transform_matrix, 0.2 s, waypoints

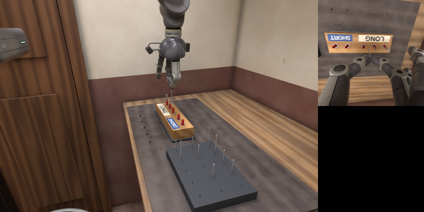R 640 105 183, 0 12 -99, 3 99 12, 0, tips 0 -12 175, 30 95 176, 0 9 178, -30 99 175. Camera 399 -584 397, 24 89 -40, 96 -27 -3
matrix: -1.000 0.026 0.002 0.640 0.026 0.993 0.117 0.105 0.001 0.117 -0.993 0.183; gripper: 0.000; thumb: 0.000 -0.012 0.175; index: 0.030 0.095 0.176; middle: 0.000 0.009 0.178; ring: -0.030 0.099 0.175

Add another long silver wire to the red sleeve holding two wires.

matrix: -1.000 0.024 0.004 0.641 0.024 0.992 0.121 0.122 -0.001 0.121 -0.993 0.177; thumb: 0.000 -0.007 0.173; middle: 0.000 0.000 0.173
